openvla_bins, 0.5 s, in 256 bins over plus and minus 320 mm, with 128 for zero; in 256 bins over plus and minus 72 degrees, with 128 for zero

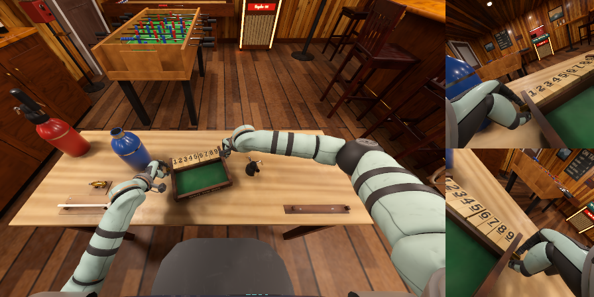R 12 27 659, -12 70 70, -30 -70 65, 3, tips 13 29 104, 13 50 105, 6 38 52. L -228 89 613, 33 25 91, 29 89 -35, 6, tips 14 -28 103, 13 -55 106, 6 -37 53. Base. Head 0 46. Camera 581, 0 -60 -80

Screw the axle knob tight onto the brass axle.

128 128 128 128 128 128 2 128 128 128 128 128 128 128 128 128 128 127 129 90 138 120 54 128 131 128 128 125 128 128 128 130 128 128 128 128 128
